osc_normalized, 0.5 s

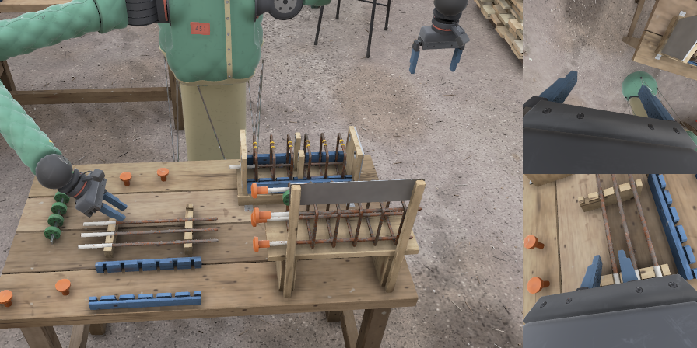R 777 -298 69, 4 68 -74, 100 -6 1, 30. L 555 605 330, 0 0 -100, 0 -100 0, 110. Base. Camera 1837 -66 1154, -73 10 -68, 13 99 2

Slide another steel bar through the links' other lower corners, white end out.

[0.017, 0.057, -0.212, -0.015, 0.003, 0.014, 0.45, 0.000, 0.000, 0.000, 0.000, 0.000, 0.000, -1.00, 0.000, 0.000, 0.000]
